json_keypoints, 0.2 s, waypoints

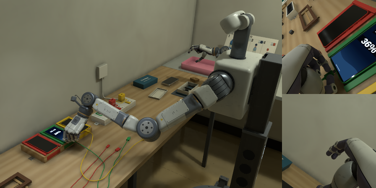R 458 -521 221, 70 11 -70, 70 10 71, 69, tips 15 5 124, 23 88 126, 6 89 125, -10 40 66, -22 40 59. L 625 544 38, 5 -1 -100, -12 -99 1, 1, tips 19 -35 106, 19 -57 109, 7 -45 63, -11 -43 56, -22 -42 51. Base. Camera -246 1421 894, 45 -78 -44, -85 -52 5
{"right": {"points": [373.8, -533.9, 305.7, 427.3, -525.4, 189.8, 489.0, -516.3, 252.9], "thumb": [14.6, 4.8, 124.1], "index": [23.3, 88.5, 125.7], "middle": [6.2, 88.6, 125.3], "ring": [-9.8, 40.0, 65.8], "little": [-21.5, 39.5, 59.4]}, "left": {"points": [619.4, 545.4, 157.4, 624.1, 533.1, 37.6, 626.6, 554.3, 37.5], "thumb": [18.7, -34.7, 106.5], "index": [18.6, -57.0, 108.6], "middle": [6.7, -44.8, 62.6], "ring": [-10.5, -43.3, 55.6], "little": [-22.2, -42.4, 50.6]}, "base": [0.0, 0.0, 0.000]}

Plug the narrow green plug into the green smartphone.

{"right": {"points": [373.9, -533.8, 305.8, 427.4, -525.3, 189.9, 489.0, -516.2, 252.9], "thumb": [14.0, 5.4, 123.7], "middle": [6.2, 89.2, 125.4], "ring": [-9.8, 39.9, 65.7], "little": [-21.4, 39.5, 59.5]}, "left": {"points": [619.8, 545.4, 157.3, 624.5, 533.9, 37.6, 626.8, 553.7, 37.4], "thumb": [20.2, -42.9, 102.1], "index": [19.9, -50.1, 104.2], "middle": [6.7, -44.9, 62.6], "ring": [-10.7, -43.6, 55.4], "little": [-21.7, -42.4, 50.5]}, "base": [0.0, 0.1, 0.000]}
